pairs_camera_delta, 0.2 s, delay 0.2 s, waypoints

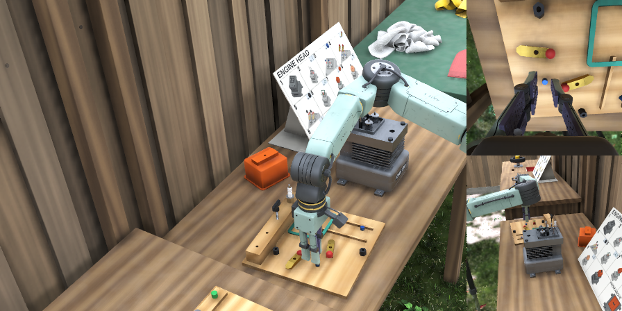R 196 232 1465, 11 82 56, 56 -52 65, 22. Base. Camera 1088, -11 -82 -56

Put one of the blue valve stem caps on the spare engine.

position x=+1 y=+3 z=+3 rotation rx=-0.3 ry=+0.6 rz=+0.4 | base forward=-1 left=+0 turn_left=+0.0
